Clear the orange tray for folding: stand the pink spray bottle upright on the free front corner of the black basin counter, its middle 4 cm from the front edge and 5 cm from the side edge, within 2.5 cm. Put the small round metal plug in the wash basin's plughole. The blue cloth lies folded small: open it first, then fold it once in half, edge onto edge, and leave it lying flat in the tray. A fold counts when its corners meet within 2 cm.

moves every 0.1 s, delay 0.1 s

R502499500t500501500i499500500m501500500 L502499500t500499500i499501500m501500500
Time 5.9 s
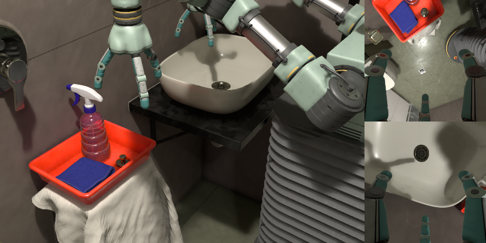C532 R514629594500600500440500420142t500418647i571541647m429541647e584583591 L473607456500600500560500580142t500582647i571459647m429459647e524568499

R506499496t500509500i492496500m508496500 L499500504t500491500i492505500m508505500
R512499491t500512500i490494500m510494500 L495502509501498501500t500488500i490506500m510506500
R524498485t500511500i491494500m509494500 L488505519501497503500t500489500i490505500m510506500
R536497479t500508499i491495499m509495499 L481508529502495504500t500492500i491505500m509505500
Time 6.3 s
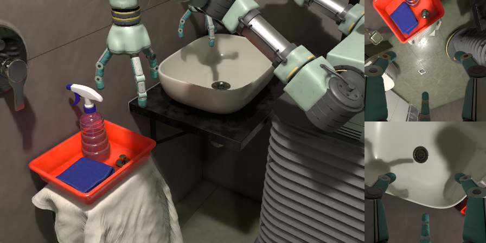C532 R517629592500600500440500420124t500430647i561535647m439535647e587582594 L471608459499600501559500581125t500570647i561465647m439465647e524569500

R544493488t500506500i491495500m509495500 L474510538502493505500t500494500i490505500m510506500
R547487508t500505500i491495500m509495500 L471512543503492505500t500495500i490506500m510506500
R543482530t500506500i490494500m510494500 L468514546503492506500t500495500i491506500m510505500
R536479544t500507500i490494500m510494500 L468515547504492506500t500493500i490506500m510506500
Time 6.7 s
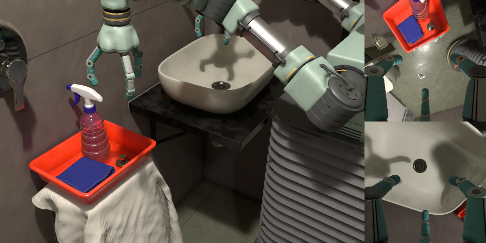C532 R532626593500600500440500420103t500437647i550529647m450529647e601580605 L460612472493600503552501586103t500563647i550471647m450471647e524572502

R525478550t500508500i490494500m510494500 L467515547504492506500t500492500i490506500m510506500
R514478552t500508500i490494500m510494500 L467515547504492506500t500492500i490506500m510506500
R507480546t500508500i490494500m510494500 L468515544504492506500t500492500i491505500m509505500
R503485535t500508500i490494500m510494500 L470515543504492506500t500491500i496502500m504502500
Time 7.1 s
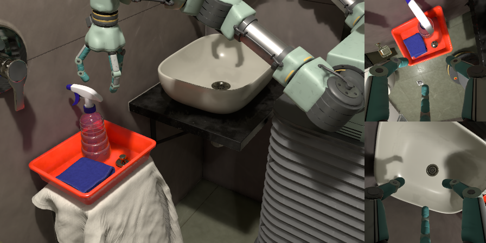C532 R538619611500600499440499420078t500447647i538522647m462522647e607576607 L448618489486599506543501590079t500554647i539478647m462478647e522577504

R501490522t500508500i489494500m511494500 L472515539503493506500t500491500i496502500m504502500
Rt500511500i489494500m511494500 L475515537503493506500t500489500
R501497503t500512500i489494500m511494500 L479514531503494505500t500492499i487508497m513508497
Rt500512500i494496500m506496500 L484512524502496504500t500497500i499501500m501501500
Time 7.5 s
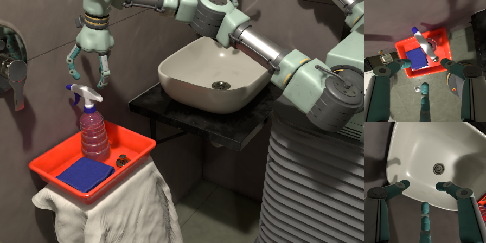C532 R538617616500600500440500420051t500459647i526515647m474515647e606574605 L438624502480598507535500594062t500541647i533481647m467481647e518583503

Rt500512500i495497500m505497500 L490507515t500499500m498499500
Rt500513500i496498500m504498500 L495503507501499501500
Rt500504499i494497498m506497498 Lt500499500
Rt500513495i481489491m519489491 L501499499i501499500
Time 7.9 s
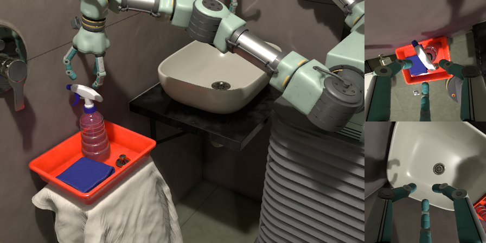C532 R538616616500600500440500420033t500473647i520512647m480512647e606574605 L434626506478597508533500594063t500540647i534481647m466480646e516585502

Rt500504499i495497498m505497498
Rt500514495i487492493m513492493
Rt500498503i510506505m490506505
hold
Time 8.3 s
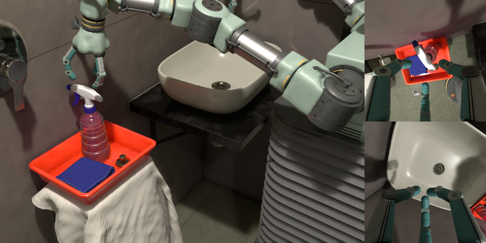C532 R538616616500600500440500420008t500483643i509505642m491505642e606574605 L434626506478597508533500594064t500540647i535480647m465480646e516585502

R502499499i511506505m489506505 L502498498
L503497498
Rt500499500i502501500m498501500
R502498498
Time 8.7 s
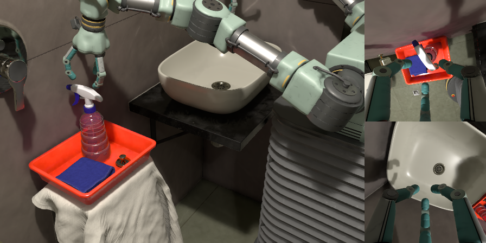C532 R538617616500600500440500420029t500477647i519511647m481511647e606574605 L435625506478597508533500594064t500540647i535480647m465480646e517585503

hold
hold
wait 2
R502497499
R502495499e496499499 L502500499e498501501
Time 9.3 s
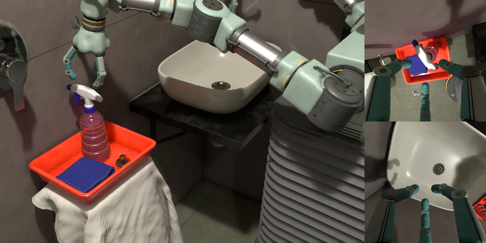C532 R538616616500600500440500420030t500477647i520512647m480511647e606574605 L435625506478597508533500594064t500540647i535480647m465480646e517585503

R501491499e496495499 Le499499503
R501487499e496490499 Le499497505
R501484499e496486499 Le499496505
R501481499e496484499 Le499495506
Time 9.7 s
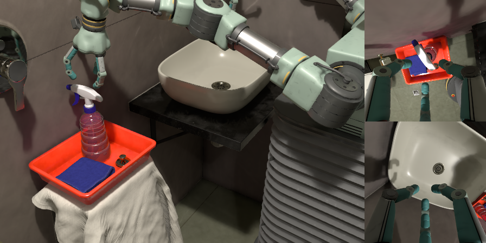C532 R538612616500600500440500420030t500477647i520512647m480511647e606570605 L435625506478597508533500594064t500540647i535480647m465480646e517583505

R501478499e496481499 L501500499e499495506
R501476499e496479499 Le499494506
R501474499e496477498 Le499493506
R502473499e496477498 Le499492505
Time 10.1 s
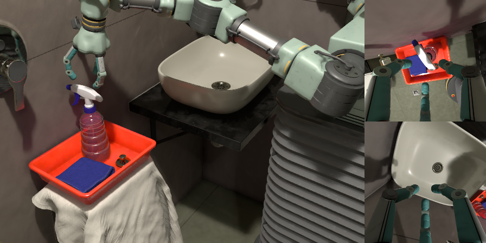C532 R538605616500600500440500420030t500477647i520512647m480511647e606563606 L435625506478597508533500594064t500540647i535480647m465480646e518580507

R502473499e496476498 Le499493505
R501473499e496476498 Le499493504
R501474499e496477499 Le499493504
R501476499e495479499 Le499493503
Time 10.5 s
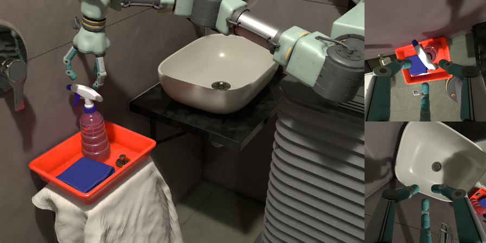C532 R538595616500600500440500420030t500477647i520512647m480511647e606553606 L435626505478597508533500594064t500540647i535480647m465480646e518577510

R501479499e496481499 Le498494502
R501481499e496484498 L501498499e498495501
R502484499e496487498 Le498496500
R502487499e496490498
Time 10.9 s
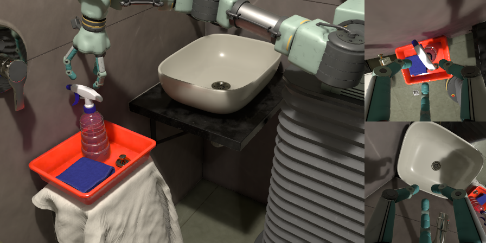C532 R538588616500600500440500420030t500477647i520512647m480512647e606547606 L435625506478597508533500594064t500540647i535480647m465480646e518574511

R502490499
hold
hold
hold
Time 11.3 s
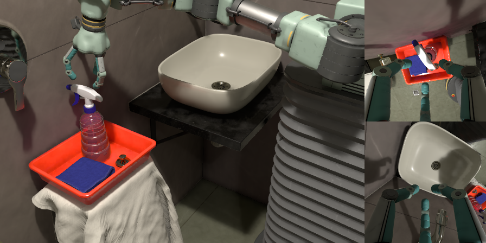C532 R538587616500600500440500420030t500477647i520512647m480512647e606545606 L435626506478597508533500594064t500540647i535480647m465480646e518573511

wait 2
Le497509498
Le495519498
Le494527497
Le493529495
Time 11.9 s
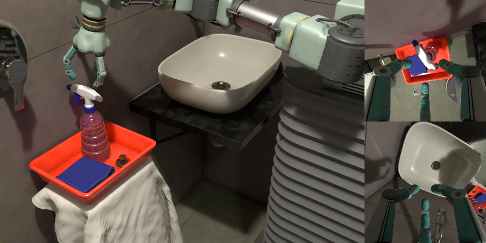C532 R538587616500600500440500420030t500477647i520512647m480511647e606544606 L435625506478597508533500594064t500540647i535480647m465480646e517578511

Le493529494
Le493528493
Le493525491
Le492525490
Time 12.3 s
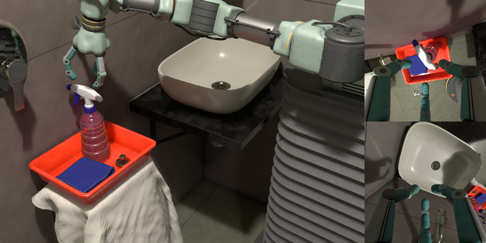C532 R538587616500600500440500420030t500477647i520512647m480512647e606544606 L435625506478597508533500594064t500540647i535480647m465480646e516585510

Le492525489
Le492525489
Le492525489
Le492526488
Le492525489
Le492525489
Le492527488
Le492527488
Le492527488
Le492527488
Le492527488
Le492527488
Le492527488
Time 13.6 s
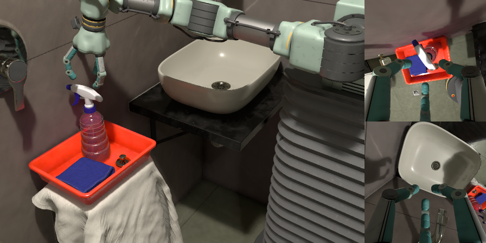C532 R538587616500600500440500420030t500477647i520512647m480512647e606544606 L435625505478597508533500594064t500540647i535480647m465480646e516586510

Le492527488
Le492527488
Le492527488
Le492527488
Le492527488
Le492527488
Le492527488
Le492527488
Le492527488
Le492527488
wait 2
L500504499500499500500
L499510499500498500500
L497519500500497500500
L495523500500496500500
L495525500
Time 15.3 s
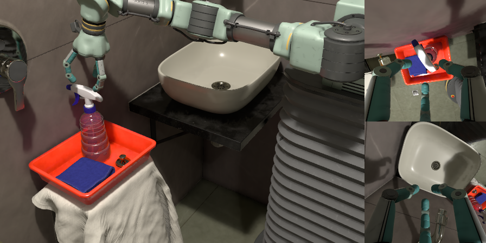C532 R538587616500600500440500420030t500477647i520512647m480511647e606544606 L434630506478597507531500595064t500540647i535480647m465480646e515589509

L495524500
L496520501
L497517501
L499510500
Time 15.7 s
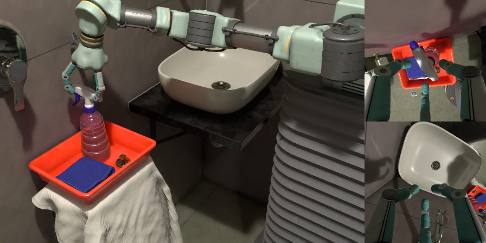C532 R538587616500600500440500420030t500477647i520512647m480511647e606544606 L432639506478597507529500596064t500540647i535480647m465480646e514594508

hold
hold
hold
Lt500495500i496502500m504502500
Li495503500
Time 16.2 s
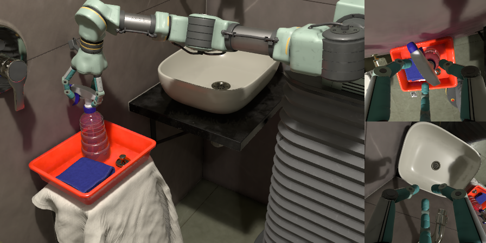C532 R538587616500600500440500420030t500477647i520512647m480511647e606544606 L431640506477597507529500596064t500540647i534480647m465480646e514595507

Lt500495500m504502500
Lt500495500i495503500m504502500
Lt500495500i495503500m504502500
Lt500495500i495503500m504502500
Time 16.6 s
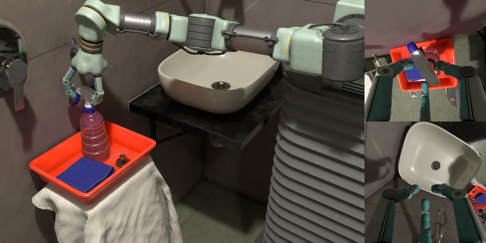C532 R538587616500600500440500420030t500477647i520512647m480511647e606544606 L431640506477597507529500596051t500533647i529483647m470483646e514595507

Lt500495500i495503500m504502500
Lt500495500i495503500m504502500
Lt500495500i495503500m504503500
Lt500495500i495503500m504503500
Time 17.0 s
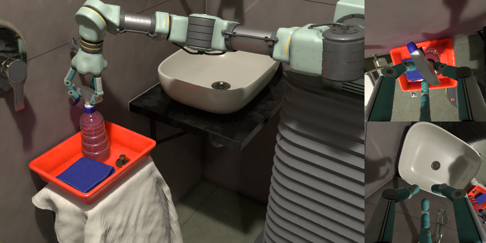C532 R538587616500600500440500420030t500477647i520512647m480511647e606544606 L431640506477597507529500596039t500527647i523487647m475485646e514595507

Lt500495500i495503500m504503500
Lt500499500i495503500m504502500
Lt500501500i495503500m504502500
Li495503499m504502500
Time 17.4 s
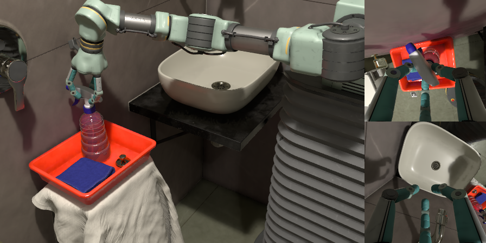C532 R538587616500600500440500420030t500477647i520512647m480511647e606544606 L431640506477597507529500596029t500524647i517490647m479488646e514595507

Li494503499m504502500
Li499501499m504502500
Lm504502500
Lm504503500
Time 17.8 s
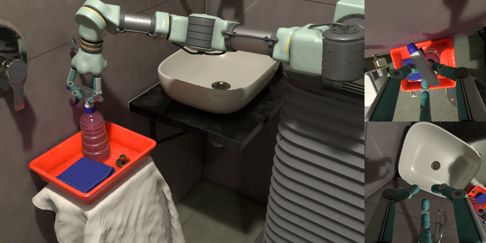C532 R538587616500600500440500420030t500477647i520512647m480512647e606544606 L431640506477597507529500596025t500525647i515491647m484490647e514595507

Lm505503500
Lt500492497i491505496m508505496
Lt500479490i476513485m521513485
Lt500469483i465520472m532519472
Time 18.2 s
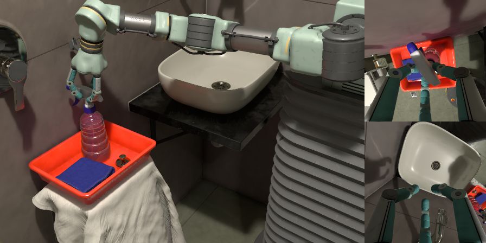C532 R538587616500600500440500420030t500477647i520512647m480512647e606544606 L431640506477597507529500596021t500524647i514492646m488492646e514595507

L501497499t500467480i467522469m530520471
L501491499t500467480i475522475m525519476
L501483499i477522476m524520476
L501471499500500501500i478523477m524521477
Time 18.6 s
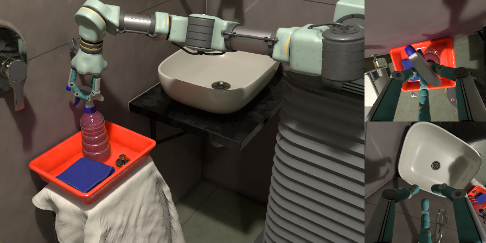C532 R538587616500600500440500420030t500477647i520512647m480511647e606544606 L431640506478597507529500596012t500523646i505492643m494493643e514594507

L502462499
L503454500
L503454500t500468481i478524476m523521477
L502461499
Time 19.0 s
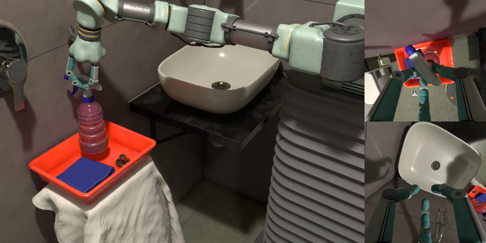C532 R538587616500600500440500420030t500477647i520512647m480511647e606544606 L431628506477597507529500596012t500523646i505492643m494493643e514585507

L501471498
L501483499i479525477m522521478
hold
Lt500467480i480525477m521522478
